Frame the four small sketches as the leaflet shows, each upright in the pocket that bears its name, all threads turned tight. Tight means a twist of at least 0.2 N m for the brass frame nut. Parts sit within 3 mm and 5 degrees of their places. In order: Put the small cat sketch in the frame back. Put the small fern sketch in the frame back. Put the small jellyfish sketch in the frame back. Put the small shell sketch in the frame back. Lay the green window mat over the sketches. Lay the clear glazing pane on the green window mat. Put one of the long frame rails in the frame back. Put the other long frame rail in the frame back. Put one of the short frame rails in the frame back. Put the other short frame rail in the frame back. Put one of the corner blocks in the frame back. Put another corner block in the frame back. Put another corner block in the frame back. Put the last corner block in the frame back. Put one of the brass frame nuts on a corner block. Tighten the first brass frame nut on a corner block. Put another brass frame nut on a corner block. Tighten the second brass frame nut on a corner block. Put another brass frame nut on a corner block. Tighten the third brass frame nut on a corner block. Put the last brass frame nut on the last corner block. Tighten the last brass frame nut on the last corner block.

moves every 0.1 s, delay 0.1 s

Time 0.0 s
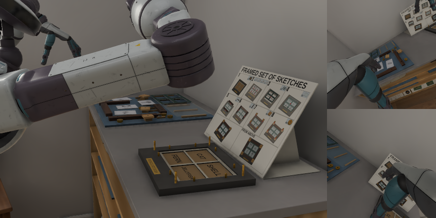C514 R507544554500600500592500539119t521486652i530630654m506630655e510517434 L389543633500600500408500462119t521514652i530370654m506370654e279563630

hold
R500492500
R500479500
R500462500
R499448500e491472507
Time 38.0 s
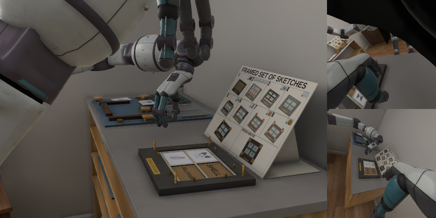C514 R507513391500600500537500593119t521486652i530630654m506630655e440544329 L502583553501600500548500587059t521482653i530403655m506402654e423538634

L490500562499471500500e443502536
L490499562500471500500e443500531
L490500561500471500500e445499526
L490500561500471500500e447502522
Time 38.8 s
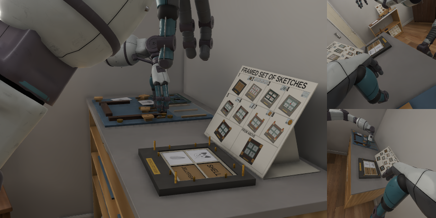C514 R508513391500600500537500593119t521486652i530630654m506630655e440544329 L493583606500600499463501593059t521482653i530403655m506402654e377539654

L489501561501471500500e458502507
L490500561500471500500e460502505
L491501561501470499500e464503504
L491501561501470499500e467503502
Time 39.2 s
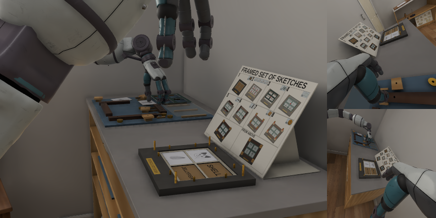C514 R507513391500600500537500593119t521486652i530630654m506630655e439544329 L489583632500600498427501568059t521482653i530403655m506402654e360540657

L490500561501471500500e471501502
L490499561501471500500e475500500
L490500561501471500500e479501500
L491500561501471499500e482502500
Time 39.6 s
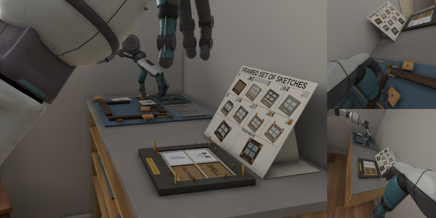C514 R507513391500600500537500593119t521486652i530630654m506630655e440544329 L484583659500600498405501530059t521482653i530403655m506402654e349540657

L491500561502471499500e486500499
L491501560502471500500e491499499
L492504555502474500500e495500500
L493509547502478500500e498501500
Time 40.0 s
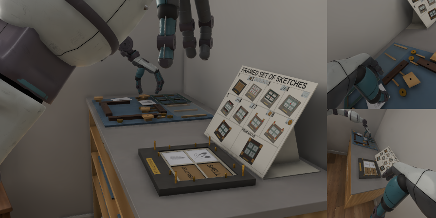C514 R507513391500600500537500593119t521486652i530630654m506630655e440544329 L480583685501600498401501487059t521482653i530403655m506402654e345540656

L495516531501485500500
L498520515501492500500
L500514505
hold
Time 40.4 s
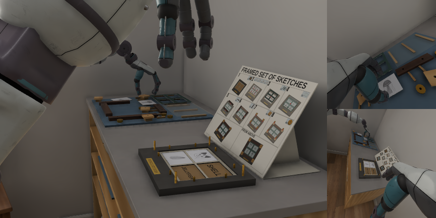C514 R507513391500600500537500593119t521486652i530630654m506630655e440544329 L478590696501600498405501468059t521482653i530403655m506402654e344542657

hold
L500500500501500500500
hold
hold
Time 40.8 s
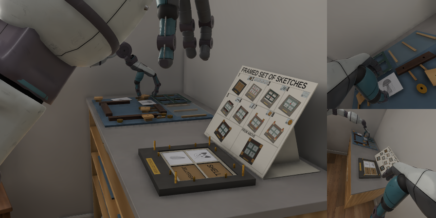C514 R507513391500600500537500593119t521486652i530630654m506630655e440544329 L478590697501600499405501468059t521482653i530403655m506402654e344542657

L501508499
L502516499
L501519500
L501517500
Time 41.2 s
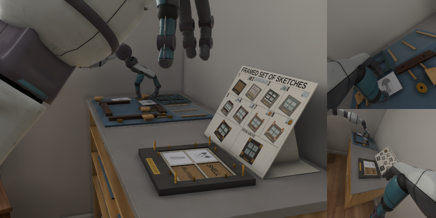C514 R507513391500600500537500593119t521486652i530630654m506630655e440544329 L478594696501600499405501469059t521482653i530403655m506402654e344543657

L500510500
hold
hold
hold
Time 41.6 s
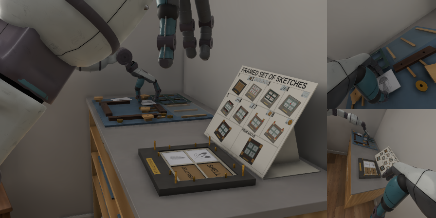C514 R507513391500600500537500593119t521486652i530630654m506630655e440544329 L478598696501600499405501469059t521481653i530403655m506402654e344544657

Lt500498500i500502500m500502500
Lt500495500i500505500m500505500
Li500505500
Lt500495500i500505500m500505500
Lt500496500i500506500m500499500
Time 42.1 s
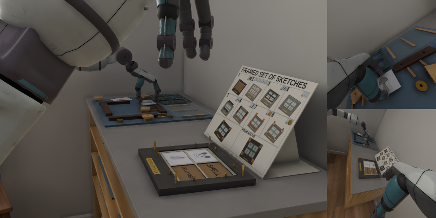C514 R507513391500600500537500593119t521486652i530630654m506630655e440544329 L478598696501600500405501469051t521478653i530407655m506406655e344544657

Lt500501500i500506500
Li500506500
Lt501496499i500503499m500502499
Lt501492499i500503499m500504499
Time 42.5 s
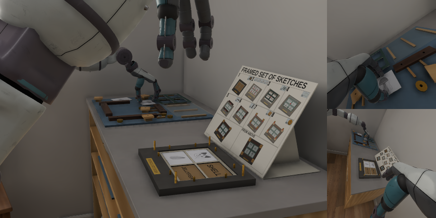C514 R507513391500600500537500593119t521486652i530630654m506630655e440544329 L479598696501600500405501469051t521479653i530411655m506405654e344544657

hold
Lm500502500
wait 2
L500490500
L501479499
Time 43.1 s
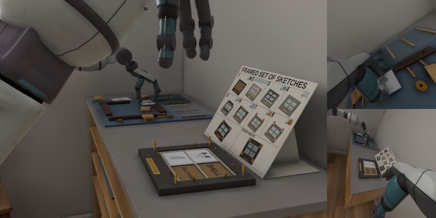C514 R507513391500600500537500593119t521486652i530630654m506630655e440544329 L478597696501600499405501469050t521478653i530410655m506407654e344544657

L501473495
L502474490e500492500
L504476478e499492498
L507481464e498493498
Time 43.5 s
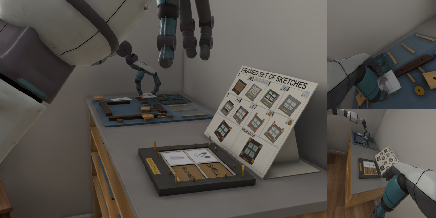C514 R507513391500600500537500593119t521486652i530630654m506630655e439543329 L479585691502600500405501469050t521478653i530410655m506406654e344541656

L509490451e499497500
L511496442e501499500
L511499439500501500500e504497500
L511500439e507496500
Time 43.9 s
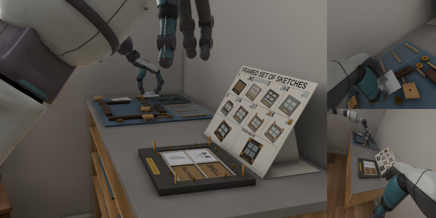C514 R507513391500600500537500593119t521486652i530630654m506630655e440544329 L484583668501600500405501469050t521478653i530410655m506406654e344539656

L511500439499501500500e510494500
L511501438499501501500
L511499438
L511500438
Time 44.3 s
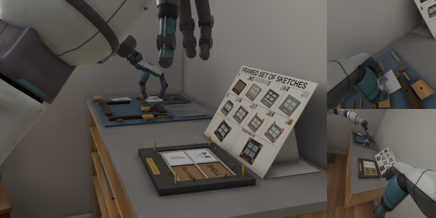C514 R507513391500600500537500593119t521486652i530630654m506630655e440544329 L488583641501600500405501470050t521478653i530410655m506406654e350537656

L511499438499501500500e524492499
L511500439500502500500e527489498
L511500439e531489497
L511500438e536488495
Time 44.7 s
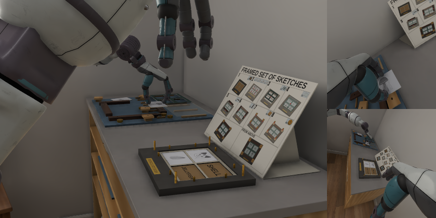C514 R507513391500600500537500593119t521486652i530630654m506630655e440544329 L493583615501600500404501471050t521478653i530410655m506406654e362533656

L512500438499501500500e539487493
L511500438e542489491
L511500438e544488489
L511500438e547488486
